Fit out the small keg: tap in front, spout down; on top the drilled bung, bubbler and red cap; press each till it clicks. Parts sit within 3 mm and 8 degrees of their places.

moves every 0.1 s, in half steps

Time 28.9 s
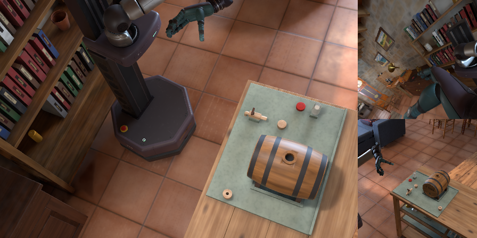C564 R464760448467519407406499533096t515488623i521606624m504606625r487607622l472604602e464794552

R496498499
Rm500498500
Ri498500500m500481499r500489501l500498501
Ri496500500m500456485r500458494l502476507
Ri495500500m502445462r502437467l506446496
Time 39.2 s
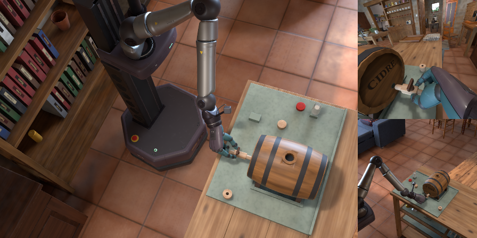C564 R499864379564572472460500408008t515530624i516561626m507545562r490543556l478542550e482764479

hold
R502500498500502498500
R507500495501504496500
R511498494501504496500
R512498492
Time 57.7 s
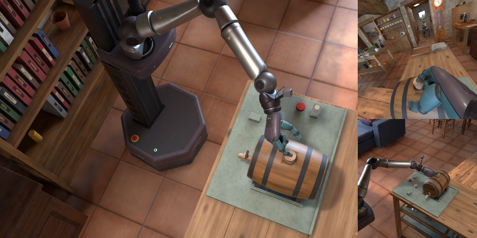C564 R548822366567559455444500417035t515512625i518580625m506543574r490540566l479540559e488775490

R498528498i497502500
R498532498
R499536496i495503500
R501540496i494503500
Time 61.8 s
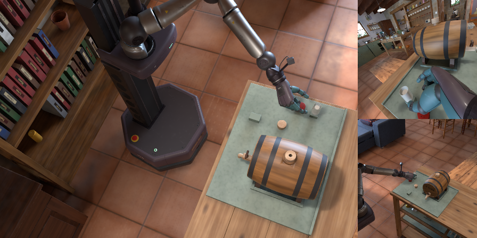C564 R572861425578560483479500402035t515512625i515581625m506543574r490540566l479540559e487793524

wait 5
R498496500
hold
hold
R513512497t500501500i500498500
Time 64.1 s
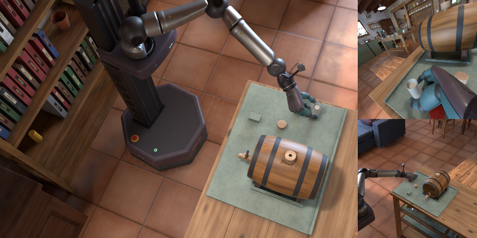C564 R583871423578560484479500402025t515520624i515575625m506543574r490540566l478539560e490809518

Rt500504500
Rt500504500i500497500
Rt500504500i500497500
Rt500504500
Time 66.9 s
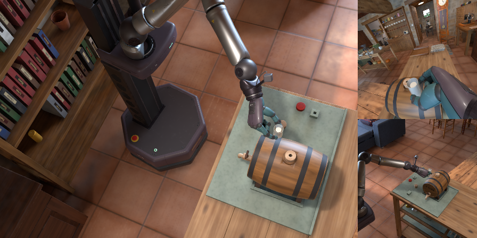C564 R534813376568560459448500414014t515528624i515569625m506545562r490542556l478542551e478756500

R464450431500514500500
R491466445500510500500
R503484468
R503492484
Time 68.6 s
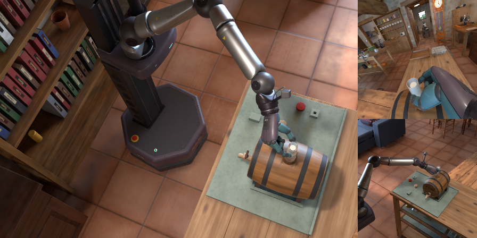C564 R544811360566561455444500417014t515528624i515569625m506545562r490542556l478542551e483766484

R496516499
hold
R496506501
hold
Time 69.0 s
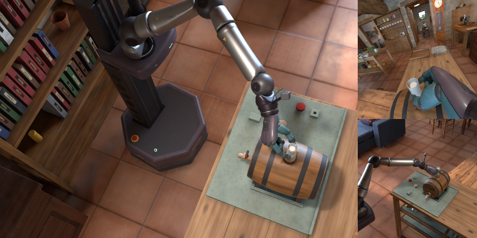C564 R544813360566561455444500417014t515528624i515569625m506545562r490542556l478542551e484767484

hold
hold
Rt502522493i504478493m500500501r500501500
R498502500t503535485i506465485r500501501l501500501
R496508499t505543478i507458478
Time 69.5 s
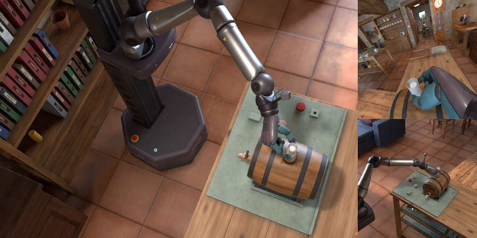C564 R544813360566561455444500417013t514528624i516568625m506545563r490543556l478542551e484767484

R496512499t506544477i507458477r499500500
R494514499t507544477i506457477r500500499
R497514497l500500499
R496512499m500500499
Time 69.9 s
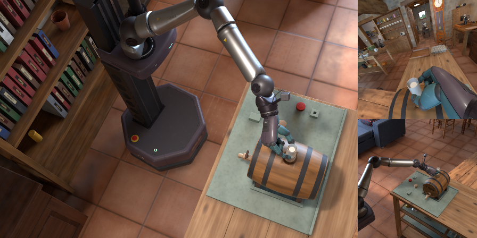C564 R544815360566561455444500417012t514530623i516569625m506545563r490543556l478542551e485768484

R496512499
R494516499
R496520499
R496522499
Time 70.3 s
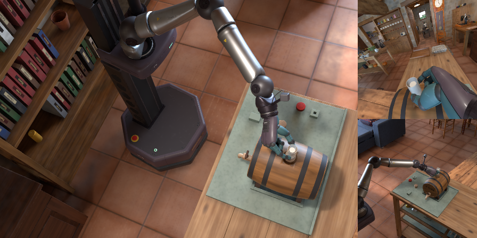C564 R544816360566560455444500417012t516530623i517569625m506545562r490543556l478542551e485769484

R496526499t505542478i507456476
R497530497
R497532497
R496536499t504543477i507456478
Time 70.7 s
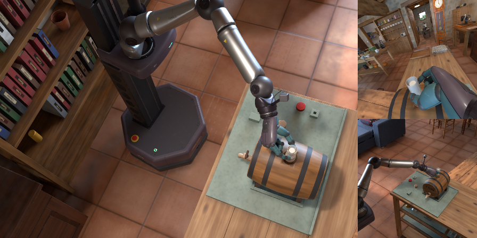C564 R544816360567559455444499417012t519530623i516569624m506545562r490543556l478542551e485770484

R496538499
R498542500
R498500498502500500500
hold
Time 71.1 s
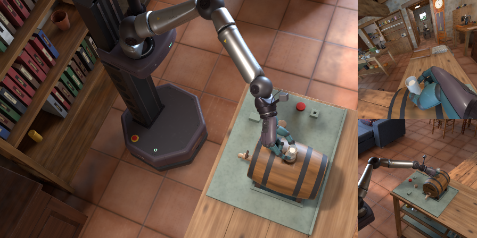C564 R544817360567559454444499417012t520530624i516569624m506545562r490543556l478542551e486771484

R499500496504502501500
hold
hold
hold
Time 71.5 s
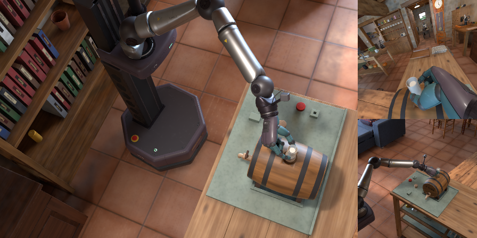C564 R544816360566560454444499417012t518530624i515569624m506545562r490543556l478542551e485770484

R496498499504500501500
R496492499
hold
hold
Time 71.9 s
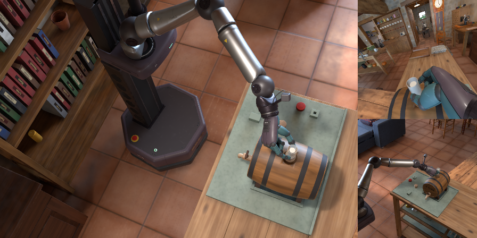C564 R544816360565561455444500417012t516530624i515569624m506545562r490543556l478542551e485769484

R494494499
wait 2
R494494501t503524491i504476492
R492494500t501500500i500499500
R491494502t500498500i500502500
R489494504t500497499i500505500
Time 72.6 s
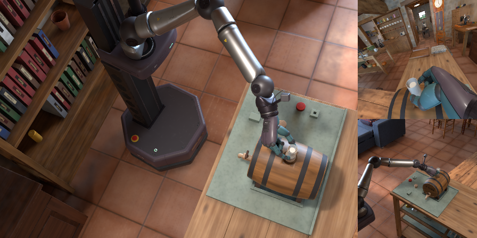C564 R544816360565561455444500417016t516527624i514570624m506545562r490543556l478542551e485769484

R481490512t500487499i500511500m500499503r500499502l500499501
R471490522t499479500i500516501m500499506r500497503l501498505
R463492549500498500500t499484501i500510501r500498506l500499504
R463498576500496502500t499493500i500503500m500500506r500499504l501498504
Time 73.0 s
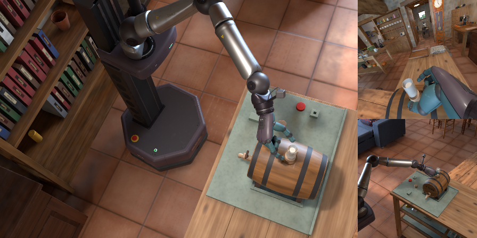C564 R540814363566561455444500417041t515509624i514585625m506544568r490540560l478540554e483765488

R485512599502492502500t499500500m500500506l501499504
R513528609502488502500t500502500m500499505r500500502l501499504
R535542612503484505500r500500502
R543552612503484505500m500500501r500500502
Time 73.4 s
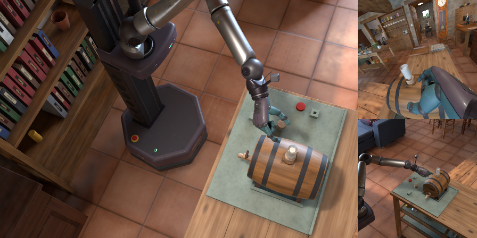C564 R540818381567562460449500414039t515509624i514584625m506543574r490540563l479539559e481762503

R544558608503484505500i501500500r500500502
R543566605503484505500r500500502
R542572599501484504500
R541580595501484504500
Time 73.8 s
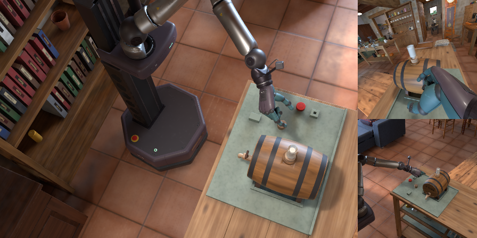C564 R548829400569565467458499409039t515509624i515584625m506544574r490540565l479539559e482767514

R538586590503484505500
R536592588503482505500
R535594585503482505500
R533598583503484505500
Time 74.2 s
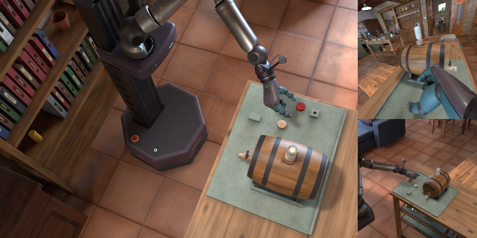C564 R555845416570567475467499406039t515509624i515584625m506544574r490540566l479539559e483775522

R534598579501484504500
R535600575501484504500
R541600566503484505500
R544596552503484505500
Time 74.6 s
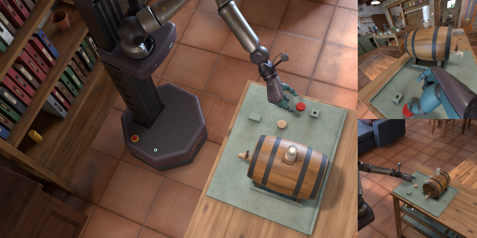C564 R562862429570569482476499403039t515509624i515584625m506544574r490540566l479539559e484787528

R542580534502486502500
R533560515502490502500
R520534504
R508514500
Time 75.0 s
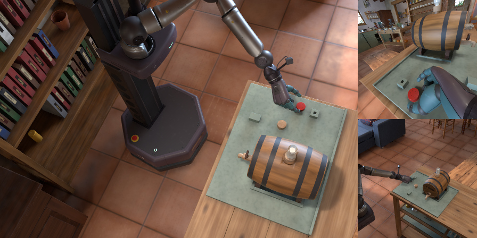C564 R568874433570571487482500402039t515509624i515584625m506544574r490540566l479539559e486796527

hold
hold
hold
R498498500t500501500i500498500
R500500500t500507500i500492500m500500499
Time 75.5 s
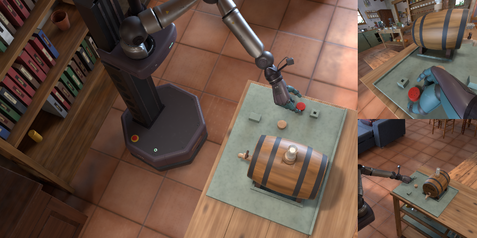C564 R569875434570571488482500402038t515510624i515583625m506544574r490540566l479539559e486797527

R502504498t500501500i500498500m500500501
R505508497t500501500
R505510497m500500501
R504512499
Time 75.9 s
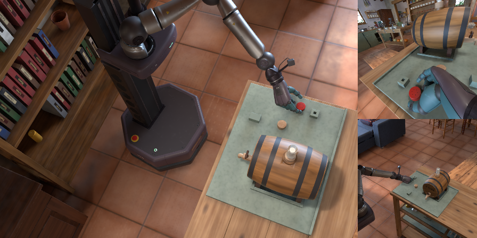C564 R570876433570571488482500402035t515512624i515581625m506544575r490540566l479539559e487798526

R504512499
R502512498
R500510498
R500512498
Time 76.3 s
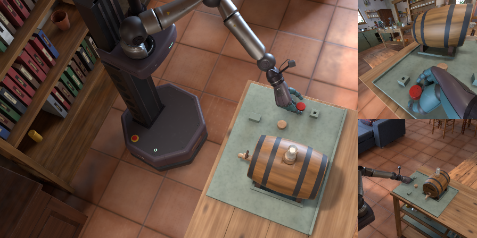C564 R571879433570571487482500402035t515512624i515581625m506544575r490540566l479539559e487801526

hold
R498504500
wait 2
Rt500505500i500495500
hold
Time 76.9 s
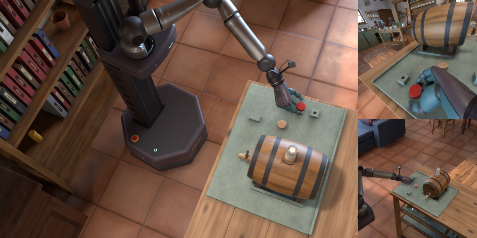C564 R571880433570571487482500402034t515513624i515580625m506544575r490540566l479539559e487802526

Rt500505500i500495500
Rt500504500i500496500
Rt500504500i500496500
Rt500504500i500496500
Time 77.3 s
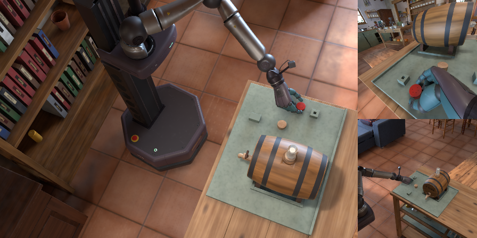C564 R571880433570571487482500402025t515519624i515574625m506544575r490540566l479539559e487802526

Rt500504500i500496500
Rt500504500i500496500
Rt499500500i500501500
Rt500507499i500494499m500500498r500500499
Rt501514497i501487497m500500497r500500497l500500498
Rt502518496i502482496m500500497l501500497
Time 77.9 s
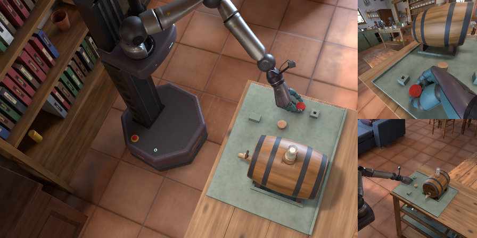C564 R571880433570571488482500402019t515523624i515571625m506544573r490540564l479539559e487802526

R496492499m500500497r500500497
R497472497t501518495i502482495m500500497r500500497l501501497
R492446490t501519495m500500497r500500497
R479420473500504498500m500500497r500500497l500500498
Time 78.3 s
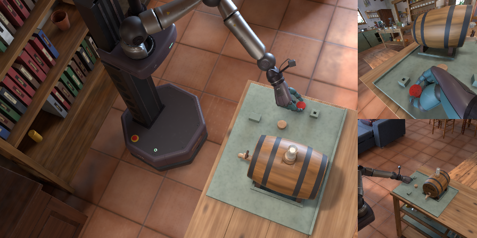C564 R571876433570571488482500402018t515524624i515570625m506544569r490540561l479540555e487799525

R465404454500508500500m500500497r500500497l500500498
R452400436500512500500
R444402427500514500500m500500497r499501498l500501498
R439404421500516500500
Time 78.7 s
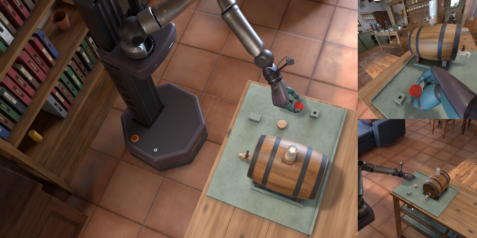C564 R564860423569571484477500403018t515524624i515570625m506544566r490540558l479540553e486784521

R438404419500516500500
R440404419500516500500m500501498r500501499l500501499e483422457
R440404419500516500500
R440404419500516500500
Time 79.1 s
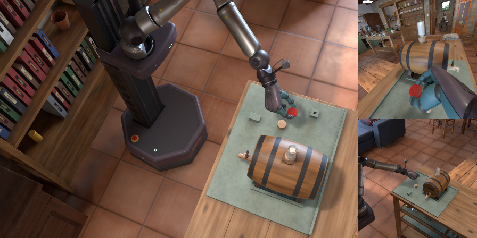C564 R554844409567571477468500405019t515524624i515570625m506545563r490541556l478541551e483770514

R440404419500516500500r500502499
R438406419500516500500
R438406419500516500500
R438404419500516500500
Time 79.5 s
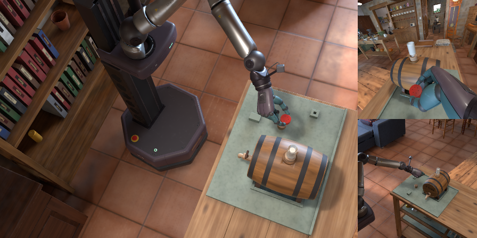C564 R544828395564571471459500409019t515524624i515570625m506545563r490543556l478541551e479759507

R440404419500516500500
R440404419498516500500
R442406418498516500500
R451410416500516500500
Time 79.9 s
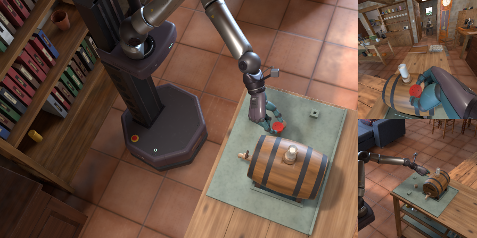C564 R534812381561571465451500413019t515524624i515570625m506545563r490543556l478541551e475752500

R464418419500514498500
R486438432500512500500
R503462449500508500500
R508484471
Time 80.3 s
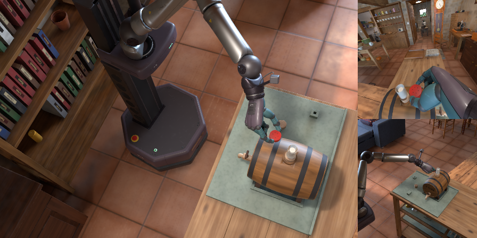C564 R531800369559571461444500417019t515524624i515570625m506545563r490543556l478541551e474751491

R505494487
hold
hold
R515498487
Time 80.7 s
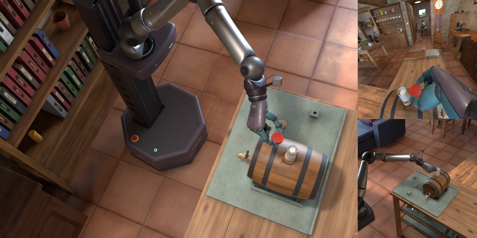C564 R532800367558571460444500417019t515524624i515570625m506545563r490543556l478541551e475752489

R535498473
R552500460
R556502457502500500500
R545510465t500518495l500501500
